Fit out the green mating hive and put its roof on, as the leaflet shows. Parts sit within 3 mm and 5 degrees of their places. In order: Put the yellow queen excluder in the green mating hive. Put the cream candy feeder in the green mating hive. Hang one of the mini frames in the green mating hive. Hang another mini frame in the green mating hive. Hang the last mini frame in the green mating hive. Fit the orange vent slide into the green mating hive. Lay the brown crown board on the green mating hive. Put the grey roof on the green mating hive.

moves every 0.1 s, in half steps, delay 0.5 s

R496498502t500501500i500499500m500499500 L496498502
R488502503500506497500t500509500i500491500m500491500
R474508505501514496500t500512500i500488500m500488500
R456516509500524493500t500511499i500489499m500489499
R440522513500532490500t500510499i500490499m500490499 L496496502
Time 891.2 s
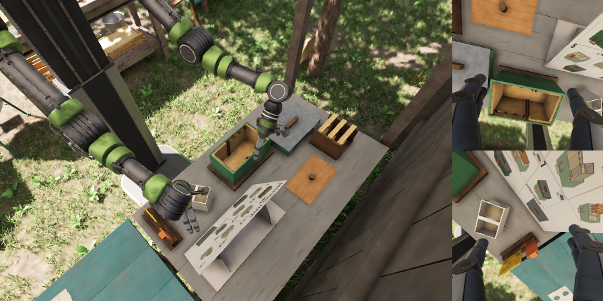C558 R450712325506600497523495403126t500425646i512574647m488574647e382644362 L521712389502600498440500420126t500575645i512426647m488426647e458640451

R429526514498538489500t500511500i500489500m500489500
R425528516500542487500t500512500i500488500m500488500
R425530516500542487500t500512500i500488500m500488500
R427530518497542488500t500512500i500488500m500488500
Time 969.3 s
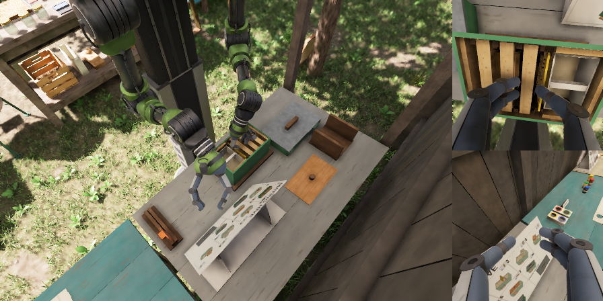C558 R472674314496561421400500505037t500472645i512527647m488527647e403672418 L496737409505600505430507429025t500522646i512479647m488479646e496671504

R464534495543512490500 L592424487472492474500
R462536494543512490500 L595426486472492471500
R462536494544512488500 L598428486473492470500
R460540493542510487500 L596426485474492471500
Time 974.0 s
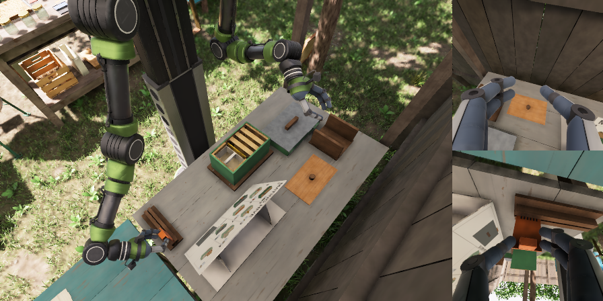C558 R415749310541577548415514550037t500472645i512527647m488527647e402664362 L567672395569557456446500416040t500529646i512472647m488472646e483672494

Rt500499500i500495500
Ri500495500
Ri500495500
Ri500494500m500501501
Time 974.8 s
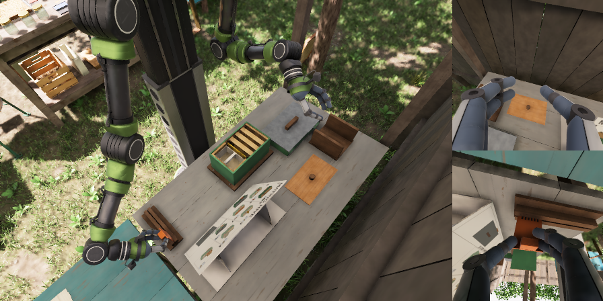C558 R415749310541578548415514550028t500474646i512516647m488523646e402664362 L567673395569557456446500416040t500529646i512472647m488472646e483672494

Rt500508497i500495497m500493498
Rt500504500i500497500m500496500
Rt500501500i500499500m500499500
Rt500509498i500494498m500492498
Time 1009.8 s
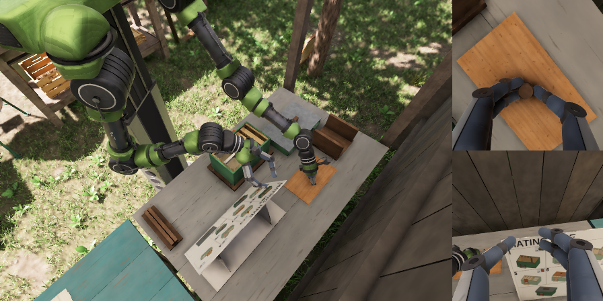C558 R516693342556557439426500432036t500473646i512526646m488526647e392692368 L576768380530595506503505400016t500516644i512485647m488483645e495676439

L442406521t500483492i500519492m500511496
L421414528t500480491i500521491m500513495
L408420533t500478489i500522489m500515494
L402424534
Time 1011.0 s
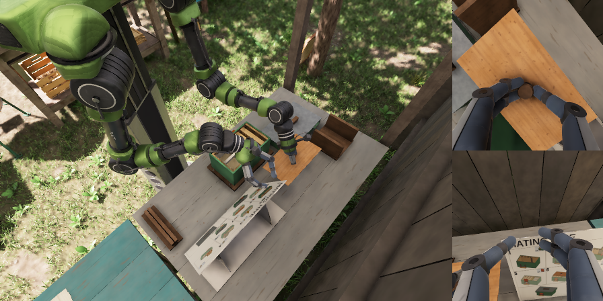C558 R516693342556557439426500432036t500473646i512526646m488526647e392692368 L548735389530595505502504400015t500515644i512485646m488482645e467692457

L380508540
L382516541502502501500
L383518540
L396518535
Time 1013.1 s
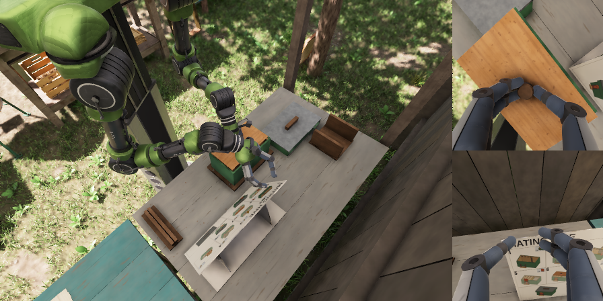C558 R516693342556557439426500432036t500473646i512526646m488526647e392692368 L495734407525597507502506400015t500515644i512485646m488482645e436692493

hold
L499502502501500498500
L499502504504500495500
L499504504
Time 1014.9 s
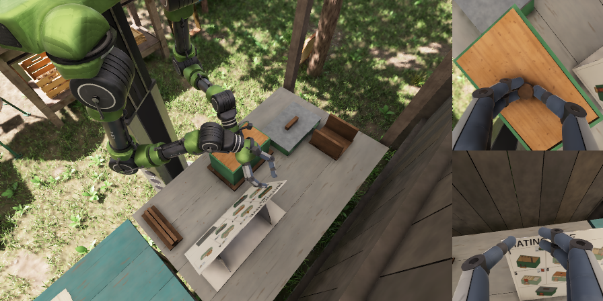C558 R516693342556557439426500432036t500473646i512526646m488526647e392692368 L496737407526596509503508400015t500515644i512486646m488483645e436692493

Lt500485495i500518492m500512496
Lt500495499i500506498m500504499
Lt500501500i500499500m500499500
Lt500502500i500498500m500498500
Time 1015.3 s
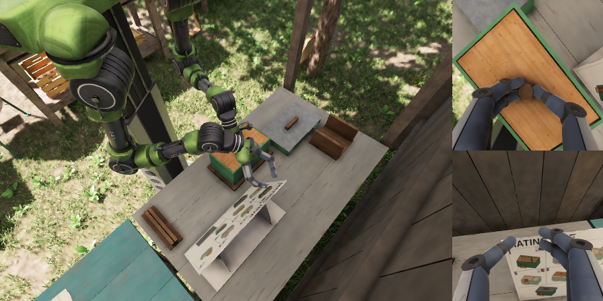C558 R516693342556557439426500432036t500473646i512526646m488526647e392692368 L496737407526596508503508400015t500516644i512485646m488483645e436692493

Lt500503500i500497500m500497500
Lt500504500i500497500m500496500
Lt500507501i500492500m500494501
Lt500509501m500496501
Lt500509502i500495500m500498501
L498502499t500509501
Lt500508502
hold
Lt500507502
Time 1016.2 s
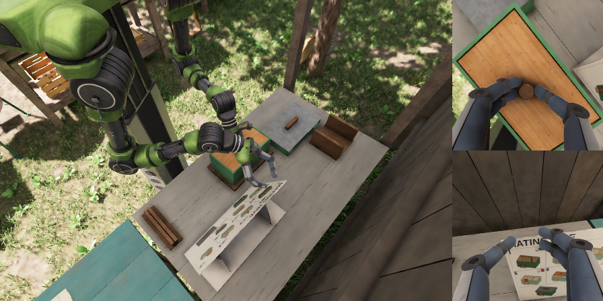C558 R516693342556557439426500432036t500473646i512526646m488526647e392692368 L496737407526596508503508400025t500520644i512480647m488477646e436692493

hold
hold
R507508518502492501500 L500484500
R515518536502484501500 L500462500
R525530564502472504500 L503436502t500501501
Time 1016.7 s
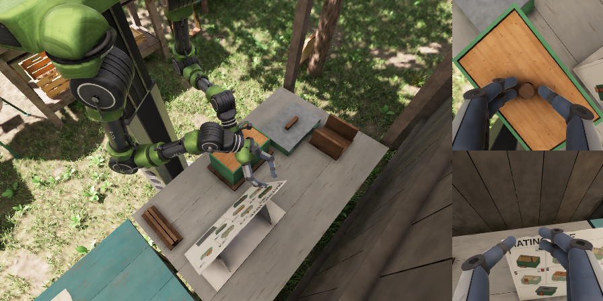C558 R516693342556557439426500432036t500473646i512526646m488526647e392692368 L495737407526596508503508400035t500527645i512475647m488475647e436692493

R530538583504464505500 L508422509t500501499i500495500m500495500
R535546596504460508500 L525422526500494490500t500509499i500486500m500486500
R537548600504458508500 L546430545499488482500t500517499i500479500m500479500
R541548603504456508500 L566442565499484474500t500520500i500477500m500477500
R541548603504454508500 L580448577500482470500
R541548603504454508500 L583452582501482468500
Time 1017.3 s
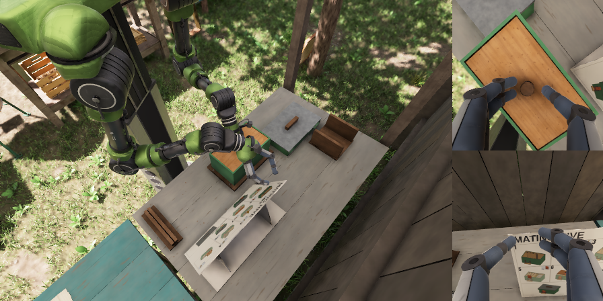C558 R519696347560558444432499427036t500473646i512526646m488526647e392692367 L496732407526596508502508400040t500532647i512475647m488475647e436692493

R539548602504456508500 L585454584502480467500
R539548602501456508500 L585454584505480466500
R540548600501456508500 L586456585505480466500
R542548601501456508500 L586456585507480468500
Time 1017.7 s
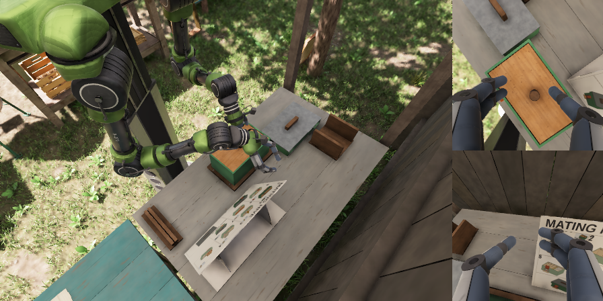C558 R526704365568562461452498412036t500473646i512526646m488526647e397693365 L503719414533594509508507401074t500547646i512455647m488455647e434692492

R542548601501456508500 L588456583507480468500
R541548603500456510500 L588454583507480468500
R542548601498454509500 L586454582510480467500
R542548601498454509500 L586456582510480467500
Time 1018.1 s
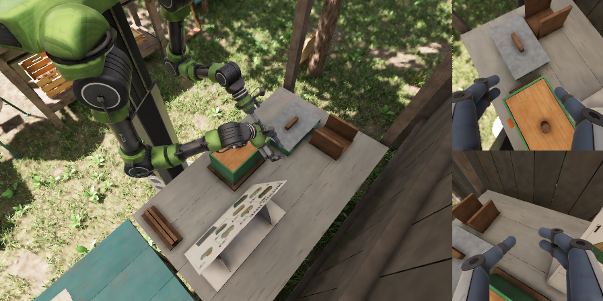C558 R533713383573566481477498403036t500473646i512526646m488526647e405695365 L518711428549586514521505402089t500553646i512447647m488447647e427690492

R540548600498456509500 L581458578510482470500
R539546602498456509500 L568464566509484474500
R539546602497456508500 L550472550507488480500
R542546601497456508500 L528484529
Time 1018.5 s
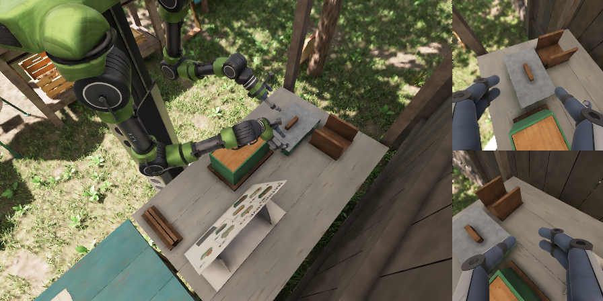C558 R541722401572570500503497400036t500473646i512526646m488526647e418695367 L534703443562575524533503406089t500554646i512447647m488447647e424691486

R542546601495456506500
R540546600495456506500
R538544596495458506500
R532538581496466505500
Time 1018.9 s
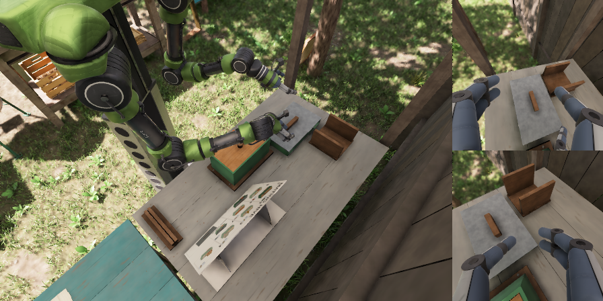C558 R549731419566573517530496405036t500473646i512526646m488526647e434693371 L549696457571562535543501410089t500554646i512447647m488447647e426692480

R523528562498474503500
R512516534498484503500
hold
hold
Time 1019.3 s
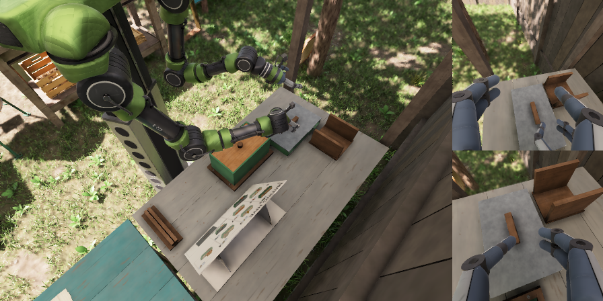C558 R556739437556577532554495416036t500473646i512526646m488526647e453687378 L553694460572558538546500411089t500554646i512447647m488447647e427693479

R496498499
hold
hold
hold
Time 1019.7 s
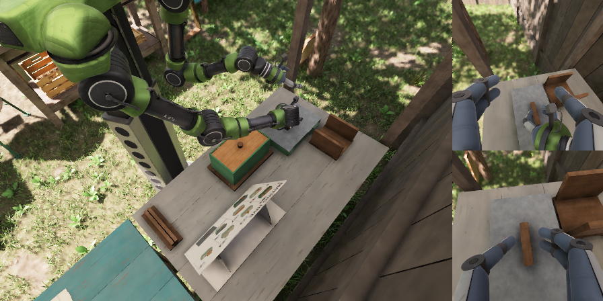C558 R561745450548578539568495427036t500473646i512526646m488526647e468677386 L553694461572558538546500411089t500554646i512447647m488447647e427692479

hold
R498496496 L497498498
hold
hold
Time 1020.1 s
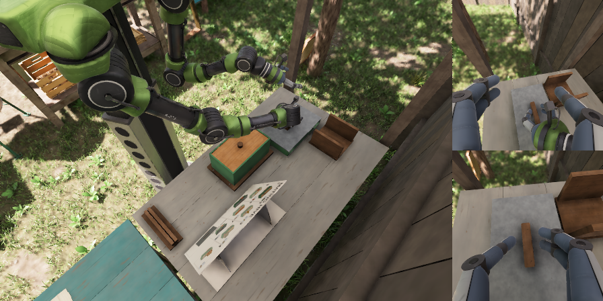C558 R561745450547579539569495427036t500473646i512526646m488526647e469676386 L553694460572558538546500411089t500554646i512447647m488447647e427692479

hold
hold
R497516498501500498500
R497534498
R495544496
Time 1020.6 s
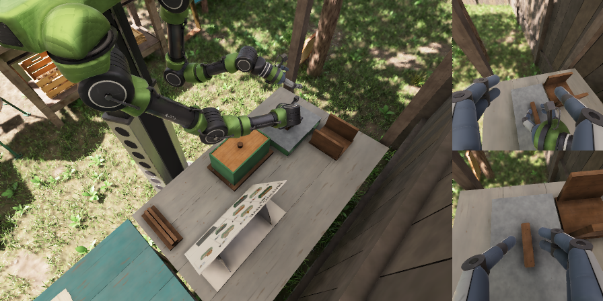C558 R561745450547579539569496427036t500473646i512526646m488526647e469676386 L553694460572558538546500411089t500554646i512447647m488447647e427692479

R496542499
R496538499
R497532500
R496522499
hold
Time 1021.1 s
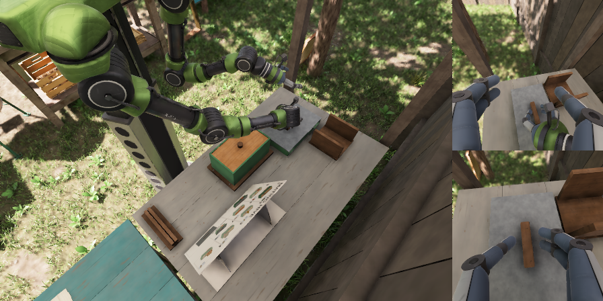C558 R561748450547579540568495427036t500473646i512526646m488526647e470675386 L553694460572558538546500411089t500554646i512447647m488447647e427692479

hold
Rt500505500i500497500m500496500
Rt500506500i500496500m500495500
Rt500506500i500496500
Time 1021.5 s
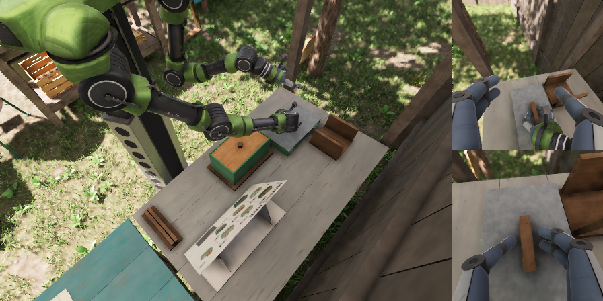C558 R561755450547578540568496427036t500473646i512526646m488526647e474672388 L553694460572558538546500411089t500554646i512447647m488447647e427692479

Rt500506500i500496500m500495500
Rt500506500i500496500m500495500
R496500499502500501500t500506500i500496501m500495500
Rt500500499i500496501m500494500
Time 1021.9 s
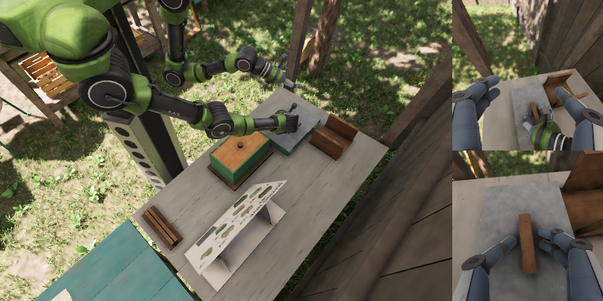C558 R561756450548578540568495427035t500474646i512525646m488526646e475671388 L553694460572558538546500411089t500554646i512447647m488447647e427692479

Rt500499499i500495500
Ri500494499m500494499
Ri500494500m500494500
Ri500499500m500494500 L498498499
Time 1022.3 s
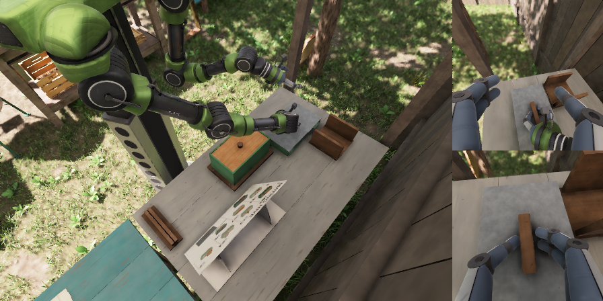C558 R561756450548578540568495427024t500481646i512520646m488523647e475671388 L553694460572558538546500411089t500554646i512447647m488447647e427692479

Rm500494500
Rm500493499
Rm500493499
Rm500493499
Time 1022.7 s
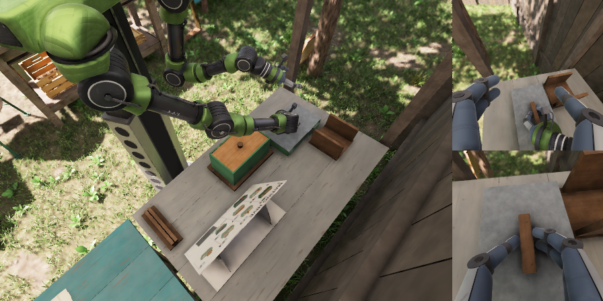C558 R561756450548578540568495427020t500480646i512515647m488520647e475671388 L553694460572558538546500411089t500554646i512447647m488447647e427692479

Ri500498499m500498499
Rt500514495i500489496m500489496
Rt500526488i500480491m500480491
Rt500532481i500474486m500473486
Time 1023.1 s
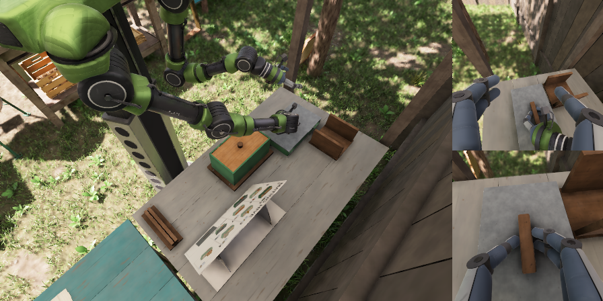C558 R561756449548578540568495427019t500479646i512515647m488515647e475671388 L553694460572558538546500411089t500554646i512447647m488447647e427692479

Rt500531483i500474487
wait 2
R494480498 L512498511
R494456498 L530498527
R494422495 L556496549
R490400493 L572494567
R476386485 L580494583501500498500
R467378478 L575494594
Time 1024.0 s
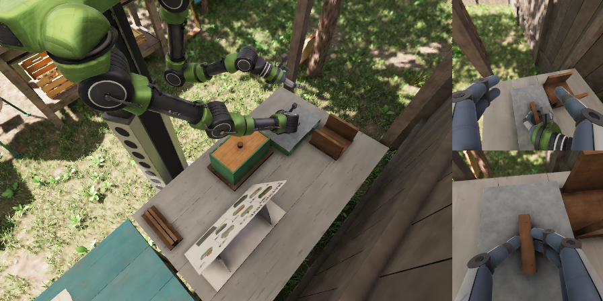C558 R561756450548578540568495427013t500483644i512513646m488513646e475671388 L553694460572558538546500411089t500554646i512447647m488447647e427693479

R456378472 L549496604
R450380467 L518494606
R439390462 L489496589
R428400453 L472496561
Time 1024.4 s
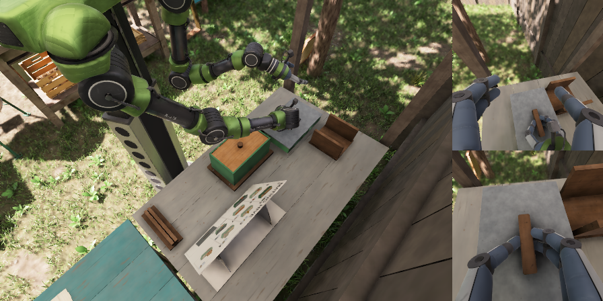C558 R560746449547579540569496427013t500483644i512513646m488513646e468677386 L562694467572558538546500411090t500554646i512447647m488447647e434694474

R413420443 L474498531
R404440435501500498500 L484498511
R396462432
R393478430
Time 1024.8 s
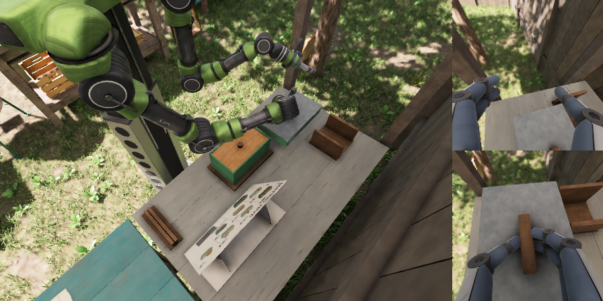C558 R554726445547579540568496427013t500483644i512513646m488513646e458684381 L572693485573557538546500411090t500554646i512447647m488447647e444695471

R390492430500500500500
R388500429
R388508429
R391514429
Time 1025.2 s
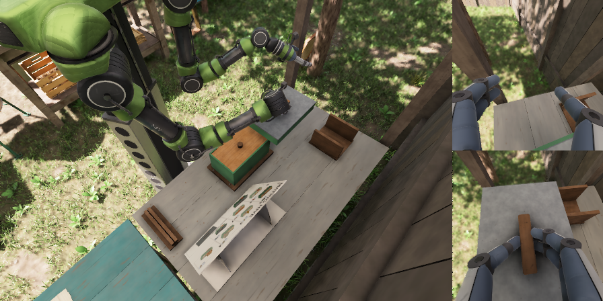C558 R540711436548578540568496427013t500483644i512513646m488513646e446690376 L569693493573557538546500411090t500554646i512447647m488447647e442695470

R393524430
R398530433
R415530446
R438524463
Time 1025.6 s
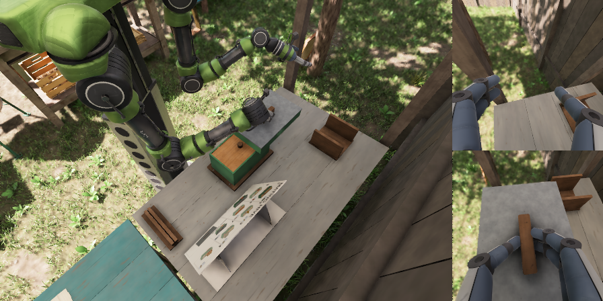C558 R522709424548578540568495427013t500483644i512513646m488513646e428694370 L569693493573557538546500411090t500554646i512447647m488447647e442695470

R464514478
hold
hold
Rt500529484i500473486
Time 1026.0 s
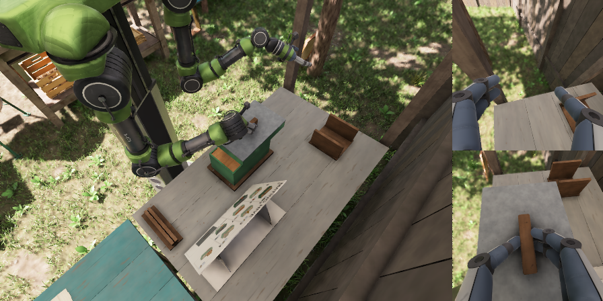C558 R503713412548578540568495427013t500483644i512513646m488513646e407695365 L569693493573557538546500411090t500554646i512447647m488447647e442695471

R497498500
hold
hold
hold
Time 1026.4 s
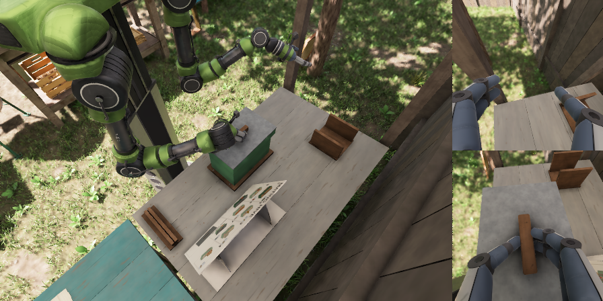C558 R495716407548578540568496427013t500483644i512513646m488513646e397693365 L569693493573557538546500411090t500554646i512447647m488447647e443695471

R497498500 L496498502
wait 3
R496508499498502499500
R494520498497502498500
R494526498498502496500
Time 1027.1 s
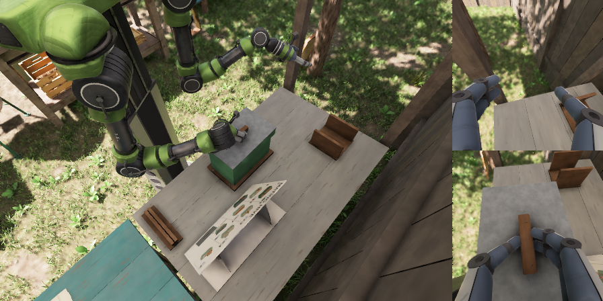C558 R495716407548578540568496427013t500483644i512513646m488513646e397693365 L569693493573557538546500411090t500554646i512447647m488447647e443695471

R496524499
R497524500
R497522500
R497522500
R497522500
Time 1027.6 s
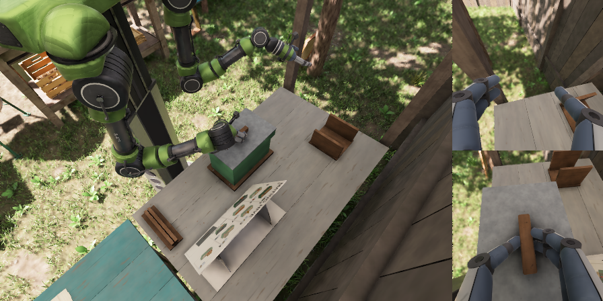C558 R495718407549578539568495427013t500483644i512513646m488513646e396693365 L569693493573557538546500411090t500554646i512447647m488447647e442695471

R497522500
R496522499
hold
hold
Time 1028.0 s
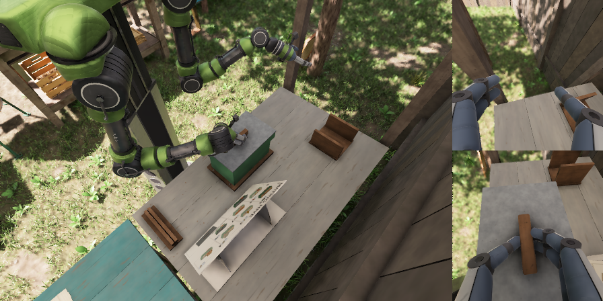C558 R495723407550578539567494426013t500483644i512513646m488513646e395693365 L569693493573557538546500411090t500554646i512447647m488447647e442695471

hold
R498498499
hold
hold
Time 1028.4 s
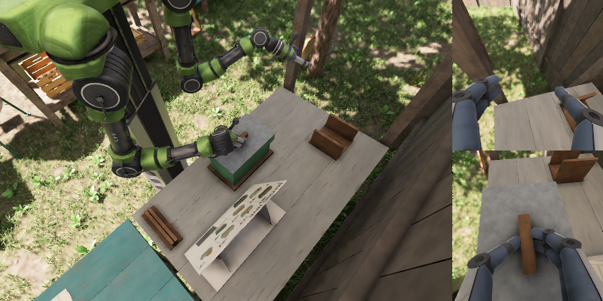C558 R495727407550578539567494426013t500483644i512513646m488513646e394693365 L569693493573557538546500411090t500554646i512447647m488447647e442695471

R497498500
R497500500t500523489i500479490m500479490
Rt500508497i500493497m500493497
Rt500499500i500501500m500501500
Rt500498500i500502500m500502500
Rt500497500i500503500m500503500
Rt500497500i500503500m500504500
Rt500494501i500508500m500509500
Rt500496501m500510500
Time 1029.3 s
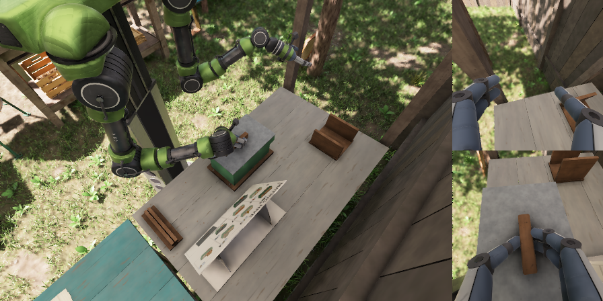C558 R495728407550578539567493426014t500482644i512514646m488513646e394693365 L569693493573557538546500411090t500554646i512447647m488447647e442695471

Rt500498501m500509500
Rm500503500
Rm500499500 L497498500
hold
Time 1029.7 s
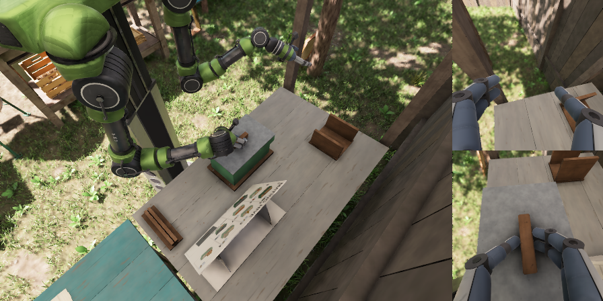C558 R495728407550578539567494426021t500479644i512517647m488517646e394693365 L569693493573557538546500411090t500554646i512447647m488447647e442695471

hold
R497480500
R498458499
R501436498
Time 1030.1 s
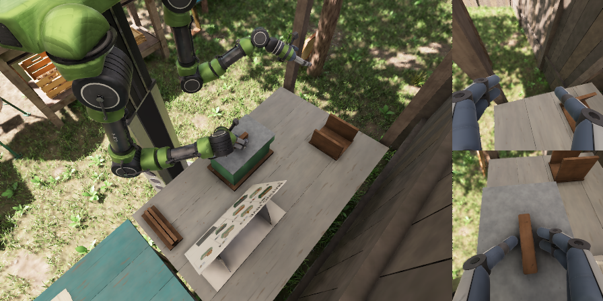C558 R495728407550578539567494426032t500475646i512524647m488525646e394693365 L569693493573557538546500411090t500554646i512447647m488447647e442695471

R505426496500502500500t500496500i500504500m500504500
R512428494501510498500t500487500i500513500m500512500
R517436490505520496500t500480500i500520500m500520500
R525446486509530492500t500476500i500525500m500524500
R530454483510536490500i500518500m500518500
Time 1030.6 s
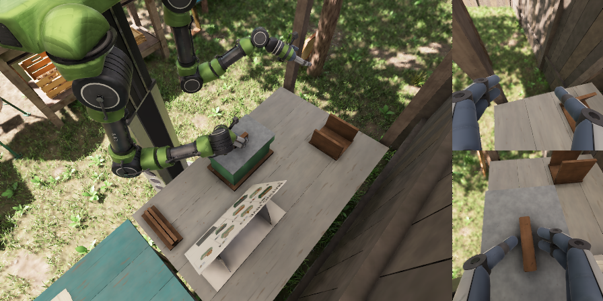C558 R495724407550578539567494426032t500475646i512524647m488524646e394693365 L568693493573557538546500411090t500554646i512447647m488447647e442695470

R534460481511538488500
R537462480511540488500
R538464479510542487500
R540464480508542486500t500499500
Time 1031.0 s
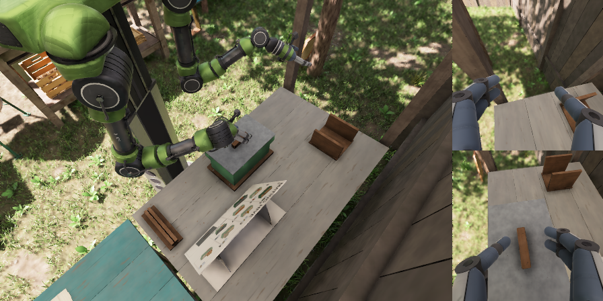C558 R498712406553577536562494421062t500460646i512539647m488539647e397693365 L569693493573557538546500411090t500554646i512447647m488447647e442695471

R540464480508542486500
R539462482506540485500
R537464480506540485500
R537464480505540484500
